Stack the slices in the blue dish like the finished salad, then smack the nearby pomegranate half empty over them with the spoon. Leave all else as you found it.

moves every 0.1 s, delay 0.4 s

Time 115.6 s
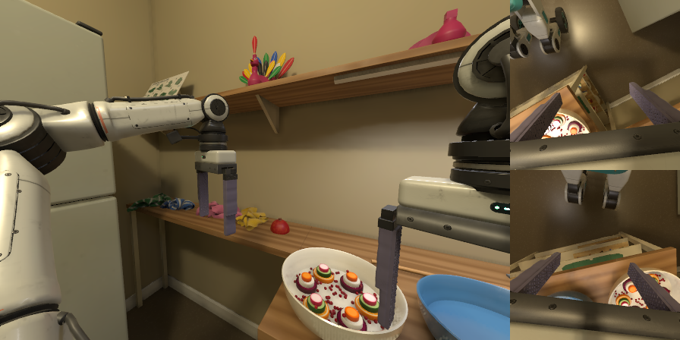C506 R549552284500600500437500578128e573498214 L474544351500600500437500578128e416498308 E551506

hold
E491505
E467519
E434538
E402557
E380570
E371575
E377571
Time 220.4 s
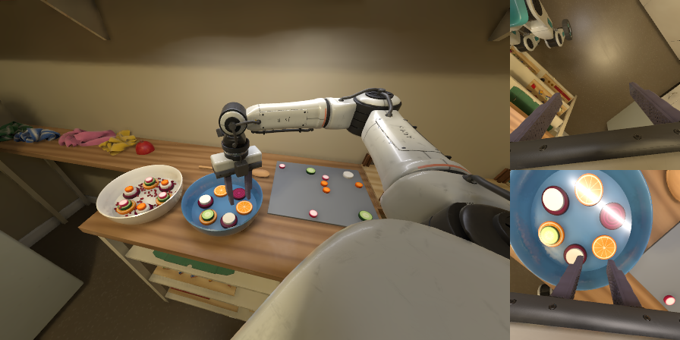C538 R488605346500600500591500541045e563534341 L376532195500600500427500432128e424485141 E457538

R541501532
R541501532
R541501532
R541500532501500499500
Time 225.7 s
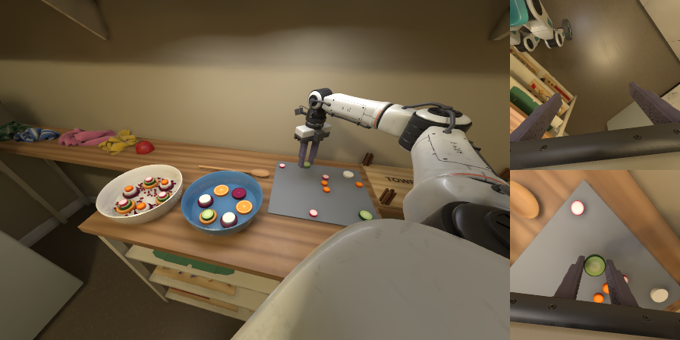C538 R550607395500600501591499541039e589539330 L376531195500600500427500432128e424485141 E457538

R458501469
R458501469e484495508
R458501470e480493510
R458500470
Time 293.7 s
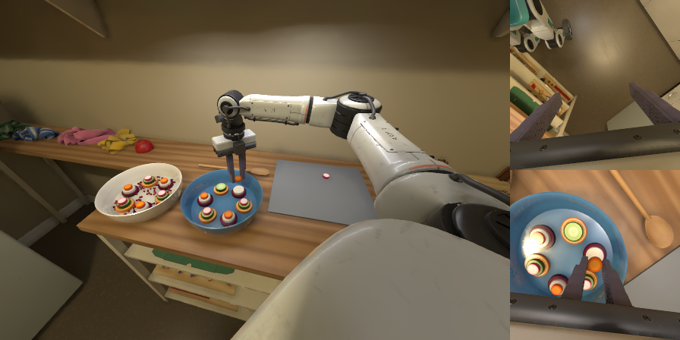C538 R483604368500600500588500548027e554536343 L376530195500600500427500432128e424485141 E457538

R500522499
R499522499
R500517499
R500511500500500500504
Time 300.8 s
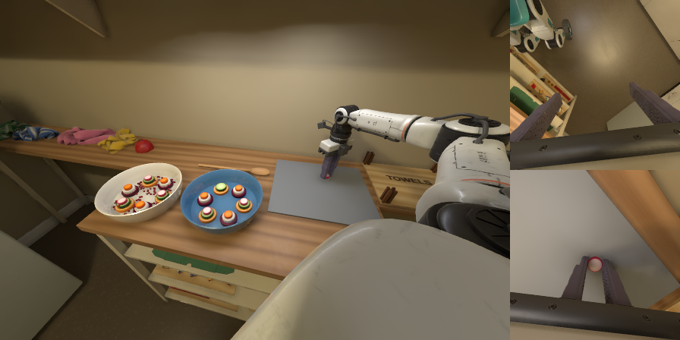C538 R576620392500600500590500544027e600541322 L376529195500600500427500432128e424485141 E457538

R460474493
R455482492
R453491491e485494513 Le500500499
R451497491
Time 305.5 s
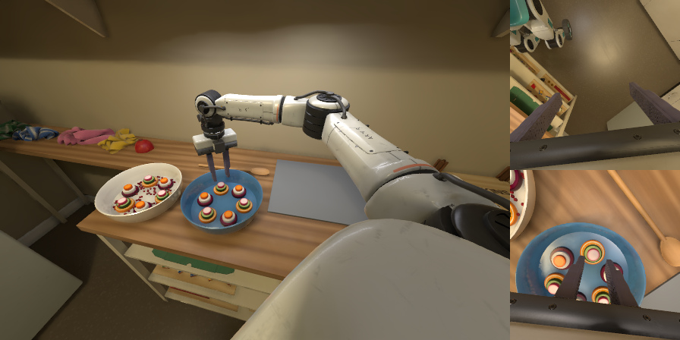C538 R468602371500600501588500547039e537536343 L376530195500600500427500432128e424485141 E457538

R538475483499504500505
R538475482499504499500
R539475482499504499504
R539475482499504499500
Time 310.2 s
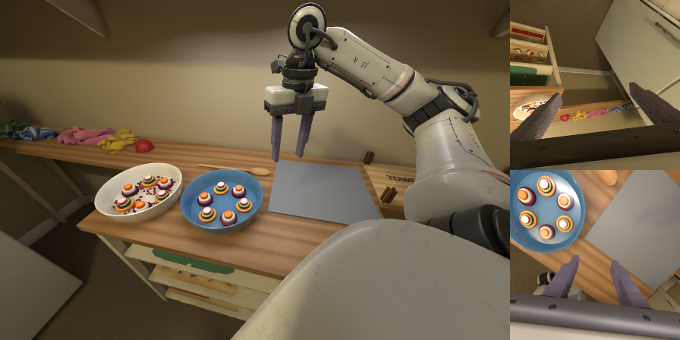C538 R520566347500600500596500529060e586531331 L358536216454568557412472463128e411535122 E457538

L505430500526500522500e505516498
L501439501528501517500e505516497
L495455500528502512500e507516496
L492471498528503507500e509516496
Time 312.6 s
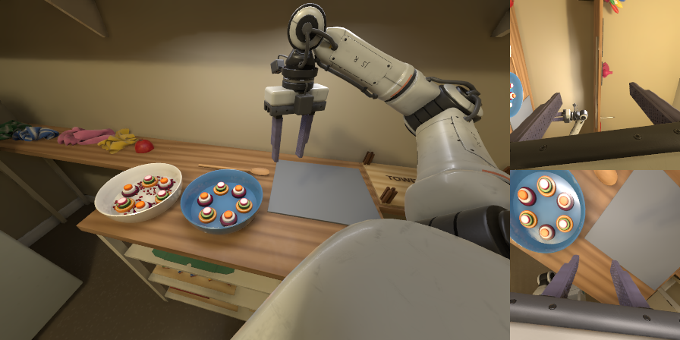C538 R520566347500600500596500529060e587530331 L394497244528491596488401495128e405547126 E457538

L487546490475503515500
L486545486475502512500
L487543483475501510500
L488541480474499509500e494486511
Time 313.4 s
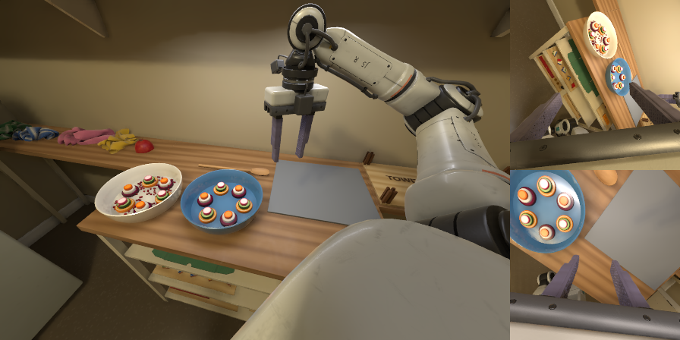C538 R520566347500600500596500529060e587530331 L386539240523571567542431559128e395534138 E457538

L494523475479495505500e497490508
L495518478482495505500
L496513481486495504500
L497510484489496503500
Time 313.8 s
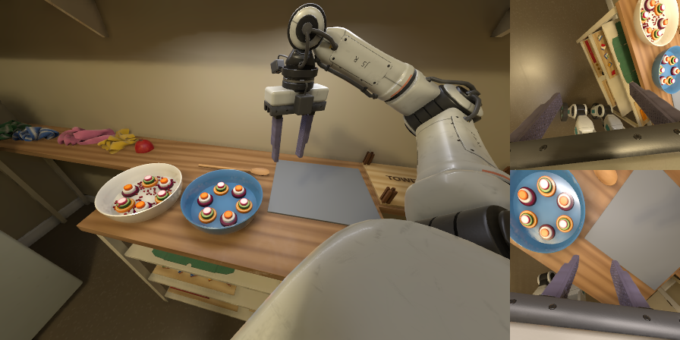C538 R520566347500600500596500529060e587530331 L382555229512592537544462581128e394528141 E457538

L497507488491497503500
L498505492493498502500
L499503495496499501500
hold
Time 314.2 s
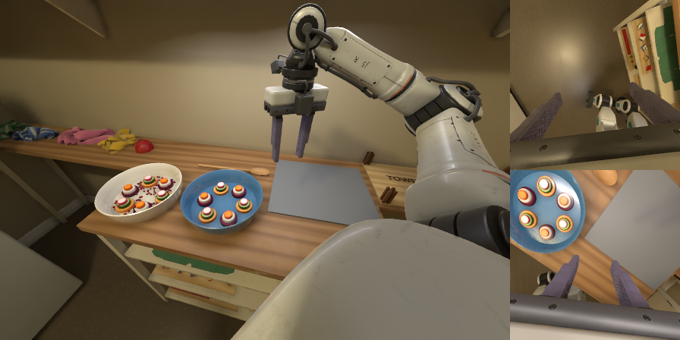C538 R520566347500600500596500529060e587530331 L379563219503599511539489591128e392525144 E457538

hold
L500500500
hold
hold
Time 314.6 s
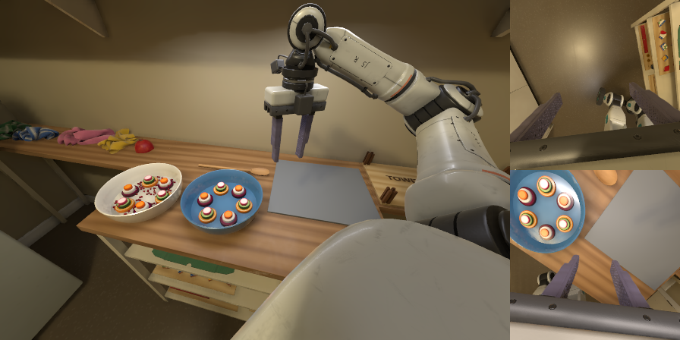C538 R520566347500600500596500529060e587530331 L378565215500600500536500593128e392524146 E457538

E511500
E536500
E569500
E601500
E624500
E636500
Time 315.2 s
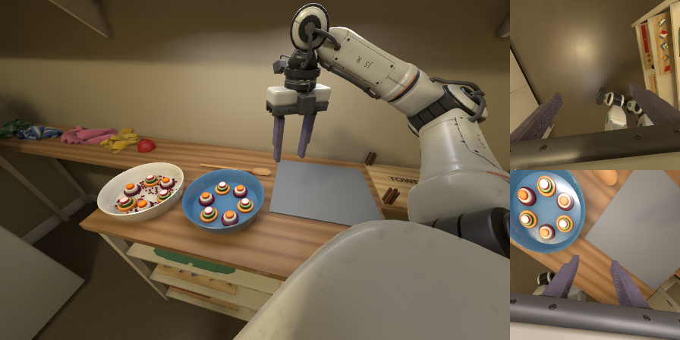C538 R523566346500600500596500527060e589530329 L378565218500600500539500592128e390524148 E458538

E634500
E618500
E589500
E553500
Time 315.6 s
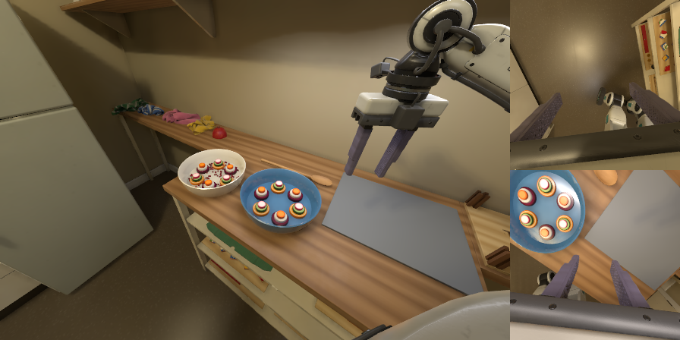C538 R571566324500600500599500483060e623530280 L385565270500600500574500567128e366524202 E484538

hold
hold
hold
hold
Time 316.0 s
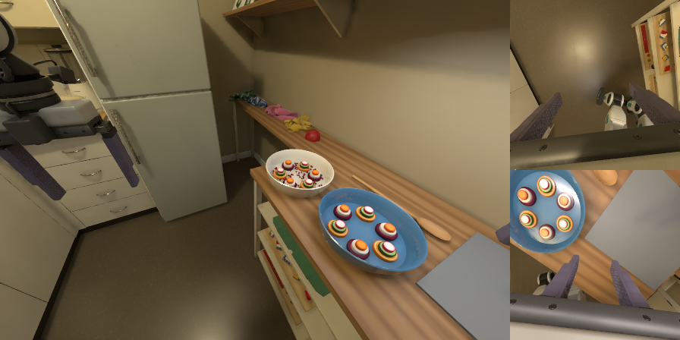C538 R608566279500600500579500438060e633530215 L418565319500600500597500524128e369524268 E512538

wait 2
B500500501
B500500508
B500500519
L499500500 B500500532
R499500501 B500500544
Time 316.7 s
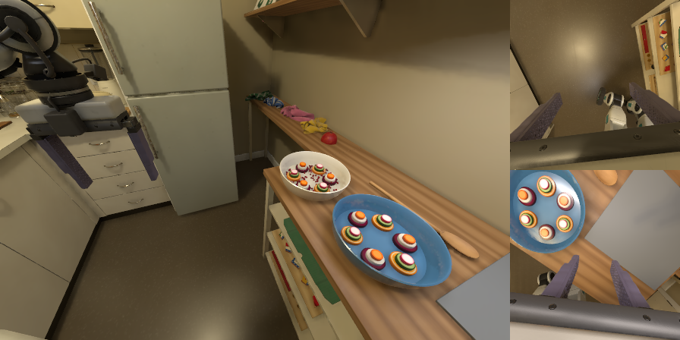C538 R610566273500600500575500434060e632530208 L423565323500600500598500519128e371524274 E515538

L499500499 B500500555
B500500563
B500500568
R500500501 L499500500 B500500572
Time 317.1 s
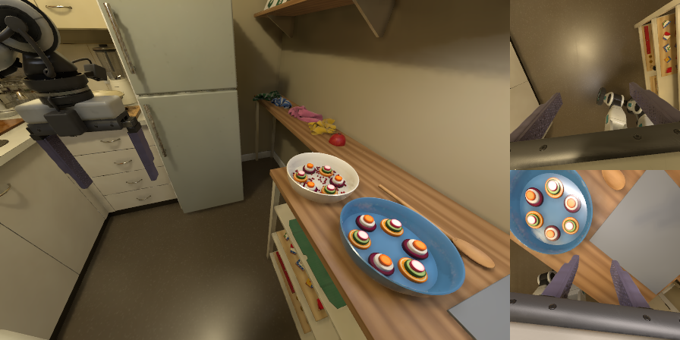C538 R610566273500600500575500434060e632530208 L423565323500600500598500519128e371524274 E515538

B500500573
B500500571
B500500567
B500500561
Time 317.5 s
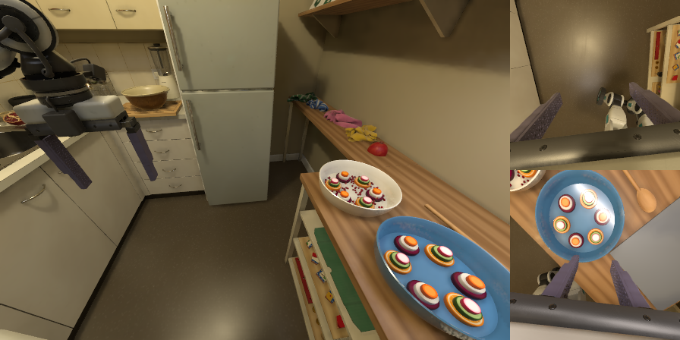C538 R610566273500600500575500434060e632530208 L423565323500600500598500519128e371524274 E515538

R500500499 B500500552
L501500500 B500500541
B500500529
L501500500 B500500516
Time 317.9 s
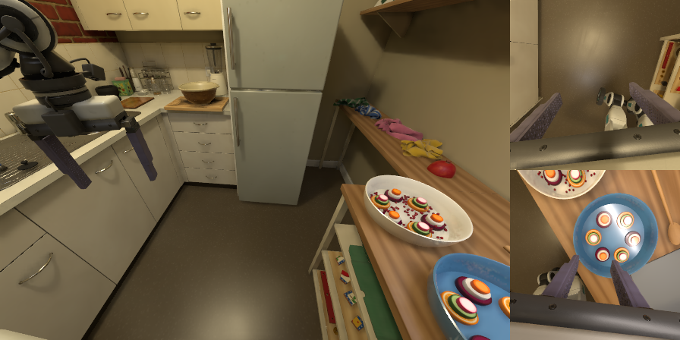C538 R610566273500600500575500434060e632530208 L422565323500600500598500519128e371525274 E515538

R501500499 L501500501 B502500504
B508500499
R501500500 B518500499
B529500500
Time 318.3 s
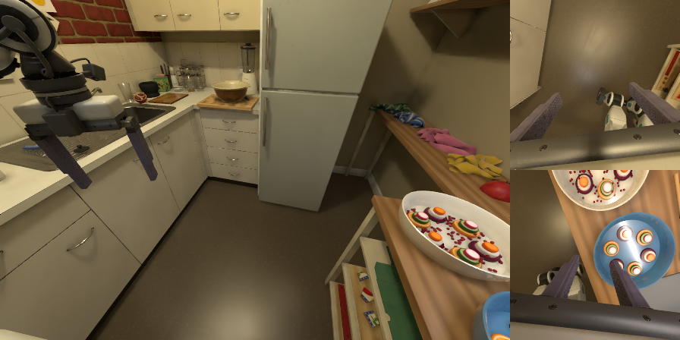C538 R610566273500600500575500434060e632530208 L423565323500600500598500519128e371524274 E515538

B539500500
B546500501
B553500501
B558500500
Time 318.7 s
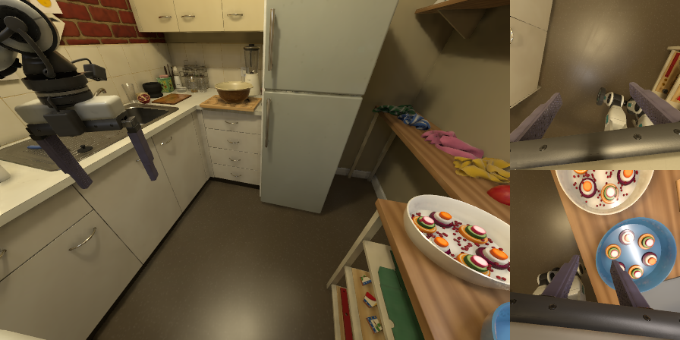C538 R610566273500600501575500434060e632530208 L423565323500600500598500519128e371524275 E515538

B562500500
B565500500
B566500500
B565500500
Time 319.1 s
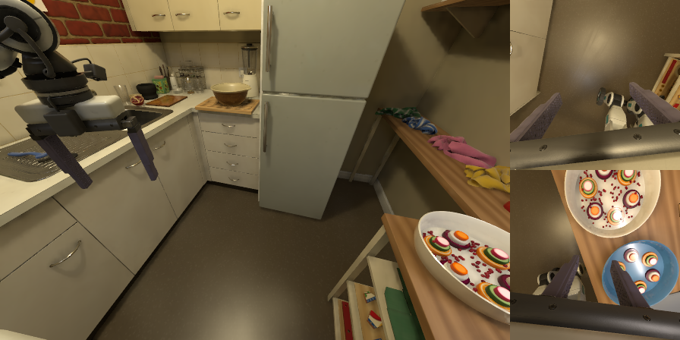C538 R610566273500600501575500434060e632530208 L423565323500600500598500519128e371524275 E515538

B563500501
B559500501
B554500500
B547500500
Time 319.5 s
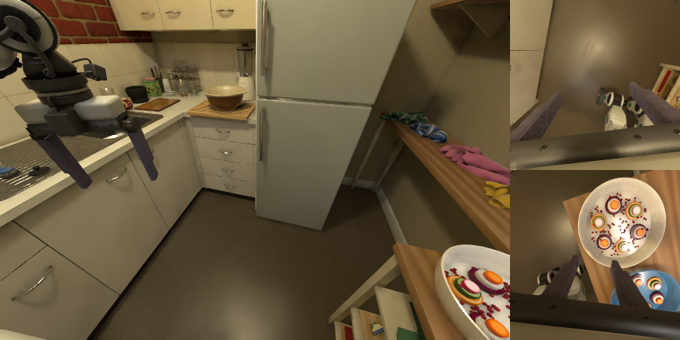C538 R610566273500600500575500434060e632530208 L423565323500600500598500519128e371524274 E515538

B539500500
B530500500
B521500500
B511500500
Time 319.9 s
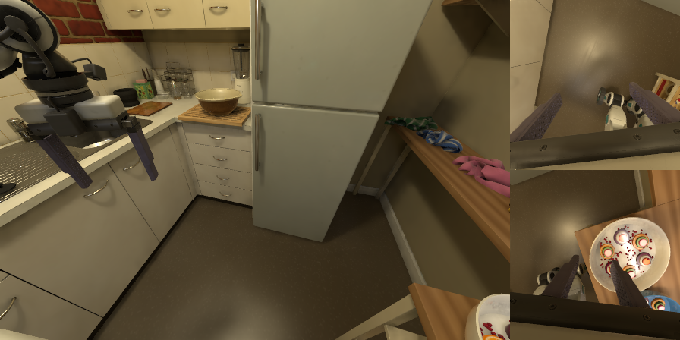C538 R610566273500600500575500434060e632530208 L423565323500600500598500519128e371524274 E515538

B503500499
B499500496
B499500491
B500500486
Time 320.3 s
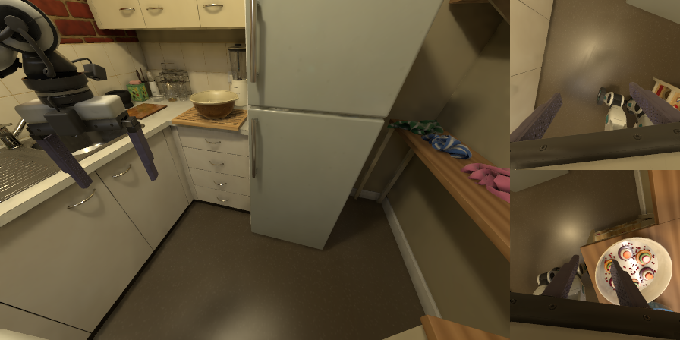C538 R610566273500600500575500434060e632530208 L423565323500600500598500519128e371524274 E515538

B501500481
B501500476
L501500500 B500500472
B500500468
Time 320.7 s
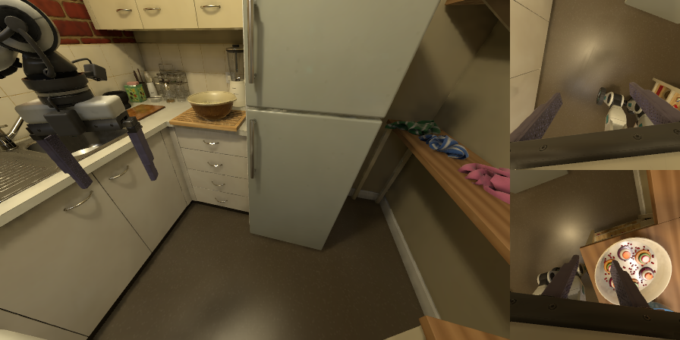C538 R610566273500600500575500434060e632530208 L423565323500600500598500519128e372524275 E515538

R500500499 B500500463
B500500458
B500500454
B500500451
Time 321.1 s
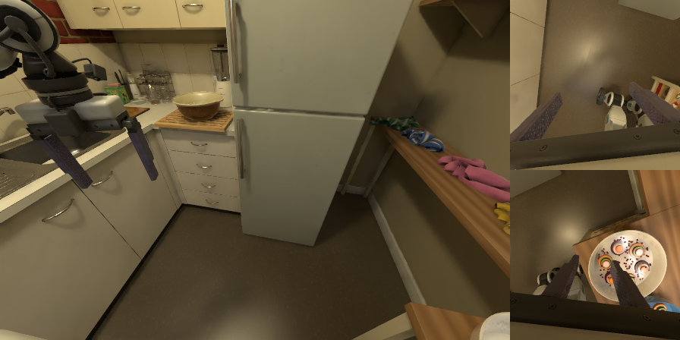C538 R610566273500600500575500434060e632530208 L423565323500600500598500519128e372524274 E515538

L501500500 B500500447
B500500443
R501500499 B500500440
B500500437
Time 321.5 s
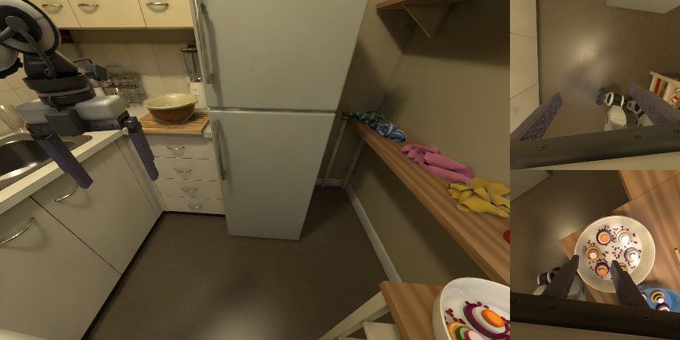C538 R610566272500600500575500434060e632530208 L423565323500600500598500519128e372524275 E515538

B500500433
B500500430
B500500428
B500500425
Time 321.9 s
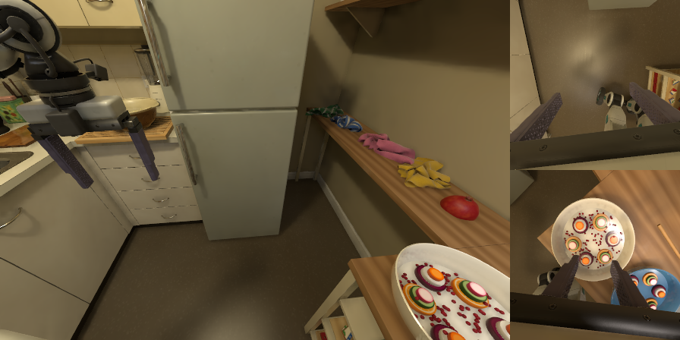C538 R611566272500600500575500434060e632530207 L423565323500600500598500519128e372524275 E515538

L500500501 B500500423
B500500421
B500500420
B500500419
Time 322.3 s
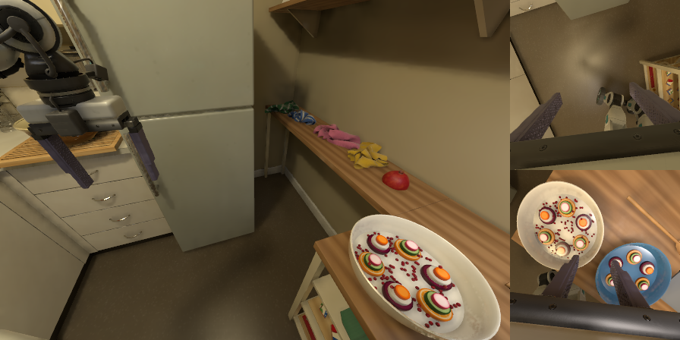C538 R611566272500600500575500434060e632530207 L423565323500600500598500519128e372524275 E515538

B500500417
B500500416
B500500416
B500500416
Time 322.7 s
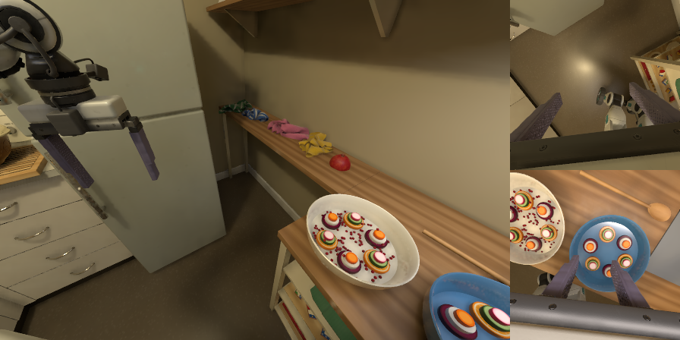C538 R611566272500600500575500434060e632530207 L423565323500600500598500519128e372524275 E515538

B500500415
B500500415
B500500416
B500500417
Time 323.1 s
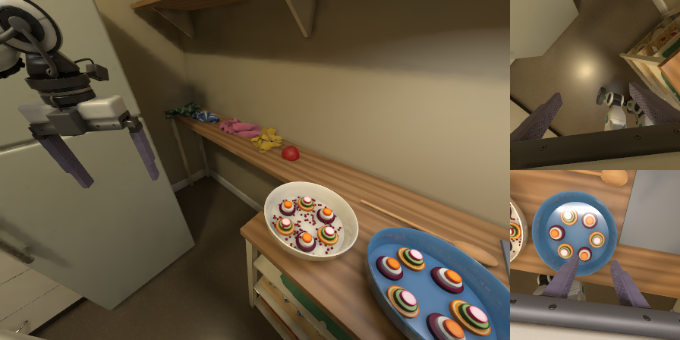C538 R611566272500600501575500434060e632530207 L423565323500600500598500519128e372524275 E515538

B500500418
B500500420
B500500421
B500500423
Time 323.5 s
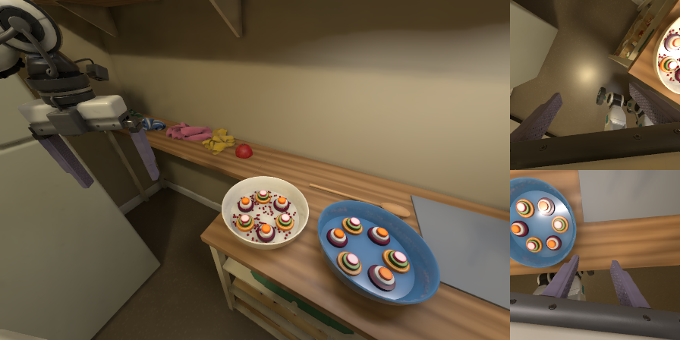C538 R611566272500600501575500434060e632530207 L423565323500600500598500519128e372524275 E515538

B500500425
B500500427
B500500430
B500500433
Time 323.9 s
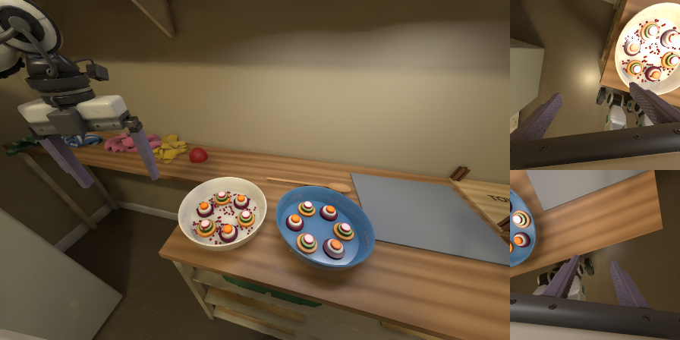C538 R611566272500600501575500434060e632530207 L423565323500600500598500519128e372524275 E515538

B500500436
B500500439
B500500442
B500500446
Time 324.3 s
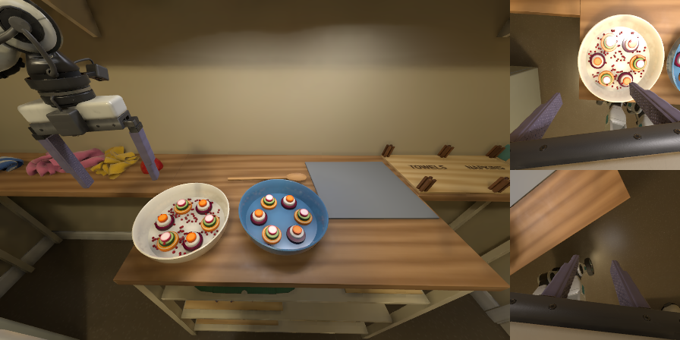C538 R611566272500600501575500434060e632530207 L423565323500600500598500519128e372524275 E515538

L500500499 B500500450
B500500453
B500500457
R500500501 L499500500 B500500462
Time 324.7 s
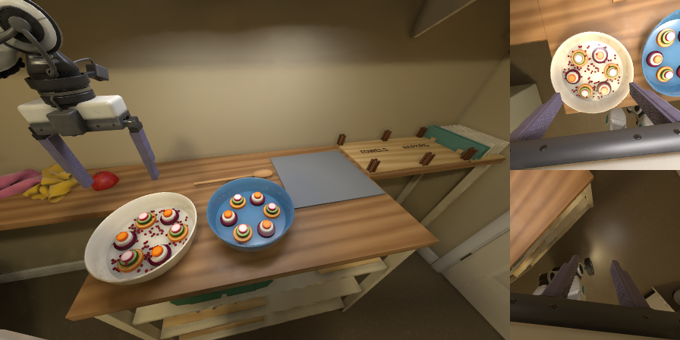C538 R611566272500600501575500434060e632530207 L423565323500600500598500519128e372524275 E515538

B500500467
B500500471
B500500475
B500500480
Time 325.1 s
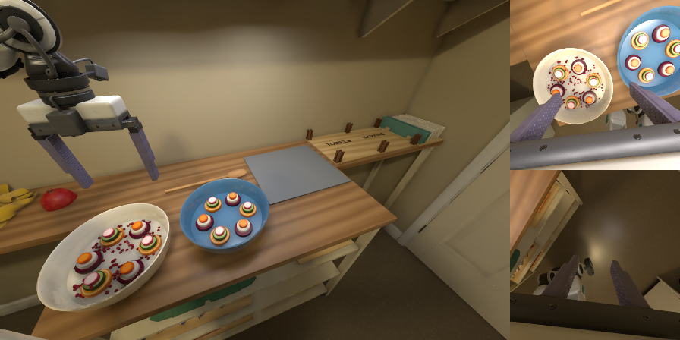C538 R611566272500600501575500434060e632530207 L423565323500600500598500519128e372524275 E515538

R499500500 B500500485
R499500501 L499500500 B500500490
B500500495
hold
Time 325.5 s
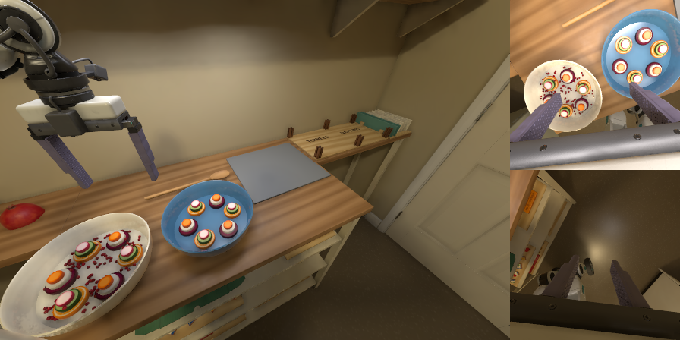C538 R611566272500600500575500434060e632530208 L423565323500600500598500519128e372524275 E515538

hold
L501504508500505500464
L503508517500511500460
L504514530500518500460
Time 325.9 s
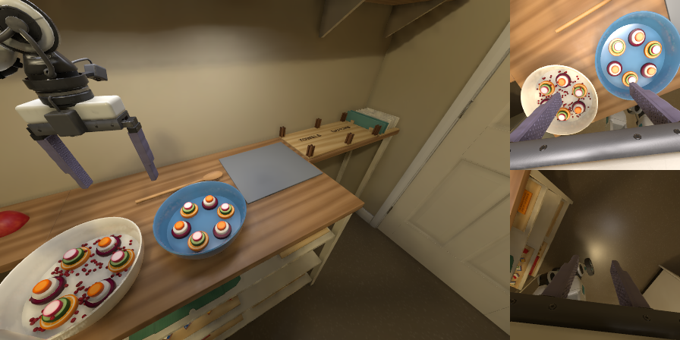C538 R610566273500600500575500434060e632530208 L423565323500600500598500519128e371524275 E515538

L505519540500524500460
L506522545500527500460
L507522546501529500472
L507522547501529500500e524494526
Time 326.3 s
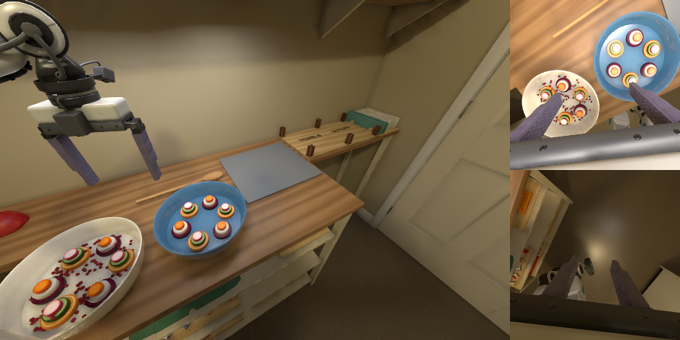C538 R610566273500600500575500434060e632530208 L423567327500600500599500511128e373523276 E515538

L507522547501529500500e527496527
L507522547502529500500e528501527
L507523547502529500500
L506522547501528500500
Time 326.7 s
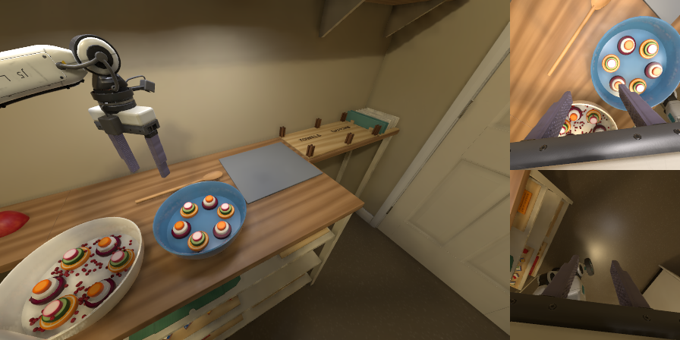C538 R610566273500600500575500434060e632530208 L426576345500600499596500471084e381521287 E515538

L506520544501526500500
L505515534501521499500
L503510522501514500500
L502504511502507500500
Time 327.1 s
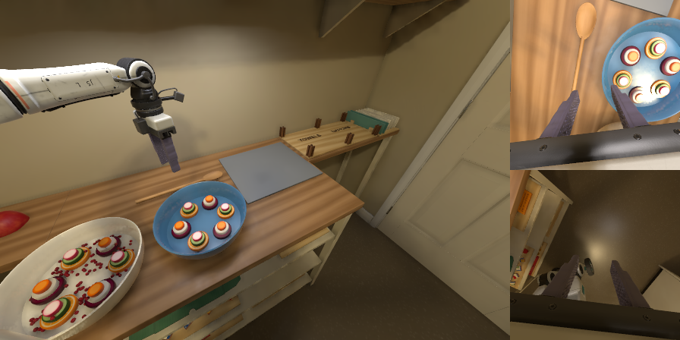C538 R610566273500600500575500434060e632530208 L429586366500600499574500433060e394521300 E515538

L501501504
hold
hold
L501508501500500500488
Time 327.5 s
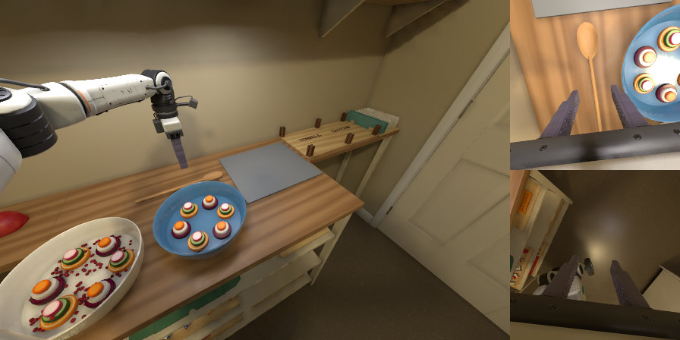C538 R610566273500600500575500434060e632530208 L431593380500600499549499413060e409526309 E515538

L502517501500499500476
L503529501
L505538502500499500474
L505540502500499500500
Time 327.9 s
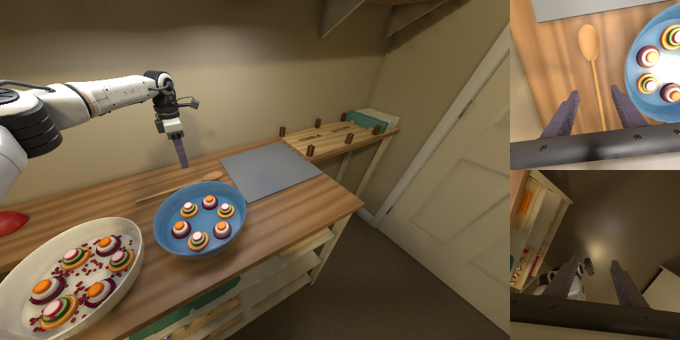C538 R610566273500600500575500434060e632530208 L431594381500600500548500412060e409526309 E515538

L504537502500499500500
L503531501
L501524500501499500500
L500515500
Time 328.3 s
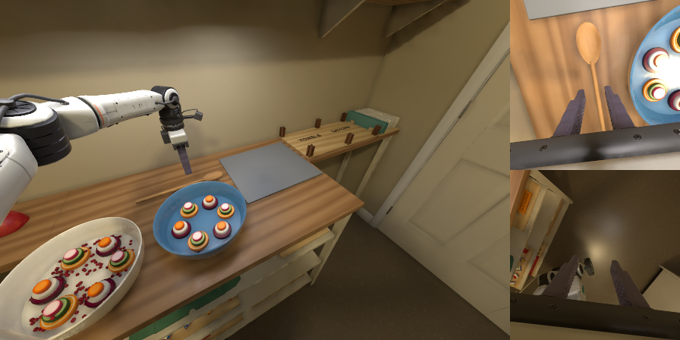C538 R610566273500600500575500434060e632530208 L433606382500600500549500413034e410531311 E515538

L499510500500500500466
hold
hold
hold
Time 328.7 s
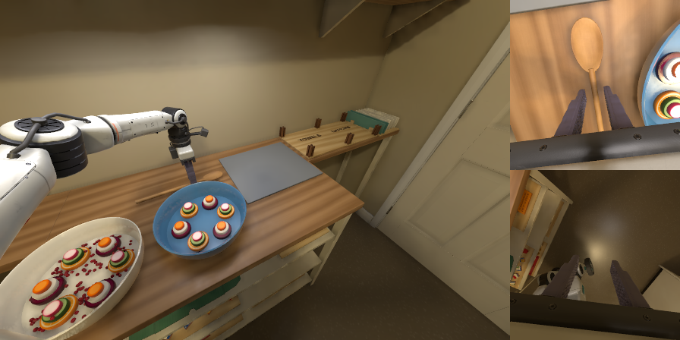C538 R610566273500600500575500434060e632530208 L434620382500600500550500413034e412538312 E515538

L500500500
hold
L500499500
L500493500
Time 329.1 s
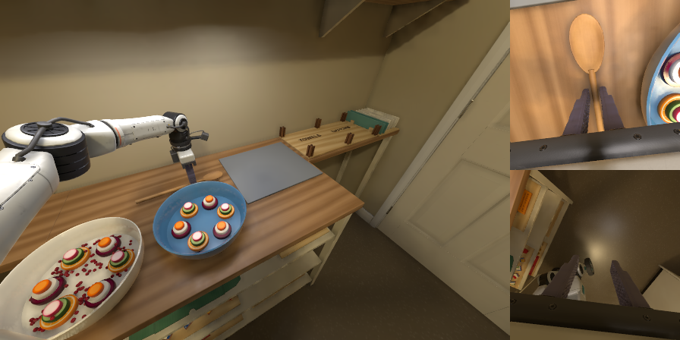C538 R610566273500600500575500434060e632530208 L434622382500600500550500413012e412539312 E515538

L500484500
L500473500
L500464499500499500500e497480497
L498459494500494500500
L497458488500488500500
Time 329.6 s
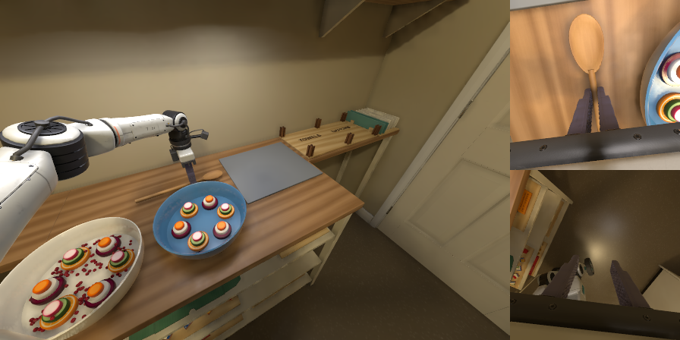C538 R610566273500600500575500434060e632530208 L434620382500600500550500413011e412539312 E515538

L494460481499482500500
L492463475499476500500
L491468468499474500500
L489473463499474500500
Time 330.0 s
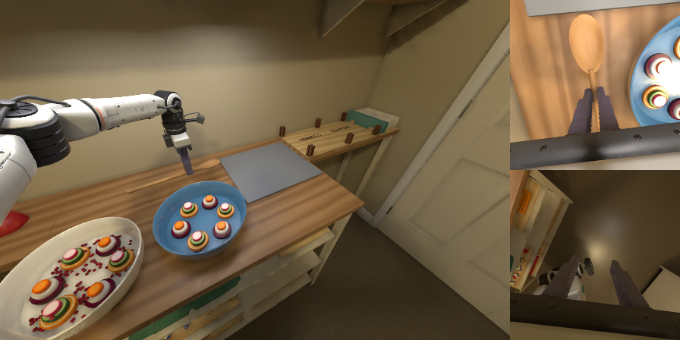C538 R610566273500600500575500434060e632530208 L433604381500600501555501417011e409531310 E515538

L488478461499474500500
L488482462499475499500
L491487470499481499500e479496479
L494491480499488500500
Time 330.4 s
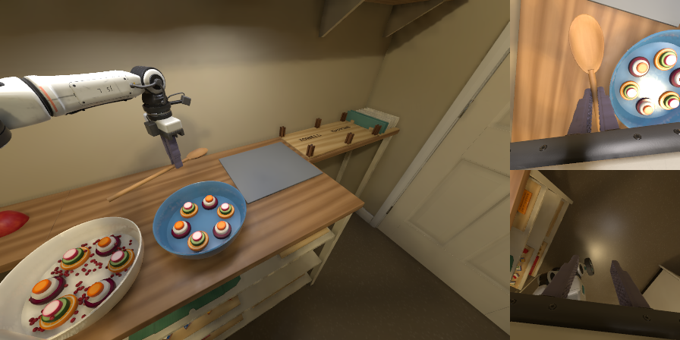C538 R610566273500600500575500434060e632530208 L430588369500600501581501442011e398522303 E515538

L498495490499494501500
hold
hold
L500501500
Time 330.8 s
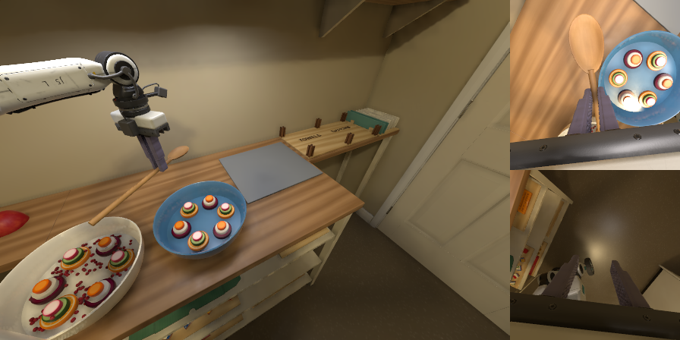C538 R610565273500600500575500434060e632530208 L425581354500600501596500471011e385520292 E515538

hold
L501500501 B500500501
R500500501 L502500501 B500500503
R499500502 L503500501 B500500505
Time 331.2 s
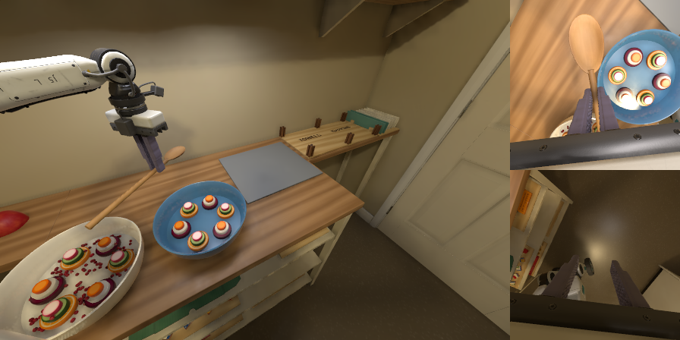C538 R610565273500600500575500434060e632530208 L425580353499600500597501474011e384519290 E515538

R498500503500499500500 L504499502 B500500507
R498500504 L505499503500501499500 B500500509
R498500504500499500500 L507500503500502499500 B500500511
R497500504500499500500 L508500504500502500500 B500500513
R498500504500499500500 L510500505500502500500 B500500515
